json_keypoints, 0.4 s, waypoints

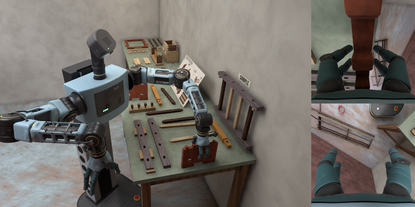R 415 -325 267, 0 0 -100, 0 100 0, 112, tips 19 -66 131, 19 66 131, -19 66 131, -19 -66 131. L 555 215 86, 0 0 -100, 82 -58 0, 45, tips 19 31 131, 19 -31 131, -19 -31 131, -19 31 131. Base. Camera 978 -692 1010, -53 66 -53, 78 63 0
{"right": {"points": [415.5, -324.7, 386.5, 415.3, -390.6, 266.5, 415.4, -258.9, 266.5], "thumb": [18.6, -65.8, 131.2], "index": [18.6, 65.7, 131.2], "middle": [-18.6, 65.7, 131.2], "ring": [-18.6, -65.7, 131.2]}, "left": {"points": [555.0, 214.9, 205.7, 581.7, 195.9, 85.7, 528.2, 233.5, 85.7], "thumb": [18.6, 30.8, 131.2], "index": [18.6, -30.9, 130.9], "middle": [-18.6, -30.9, 130.9], "ring": [-18.6, 30.9, 131.1]}, "base": [0.0, 0.0, 0.000]}

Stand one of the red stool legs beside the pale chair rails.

{"right": {"points": [415.4, -324.6, 386.5, 415.3, -390.5, 266.6, 415.4, -258.8, 266.5]}, "left": {"points": [555.1, 214.9, 205.8, 568.5, 205.2, 85.8, 541.6, 224.2, 85.8], "thumb": [18.6, 15.0, 131.3], "index": [18.6, -15.2, 131.0], "middle": [-18.6, -15.2, 131.0], "ring": [-18.6, 15.2, 131.2]}, "base": [-0.1, 0.0, 0.000]}
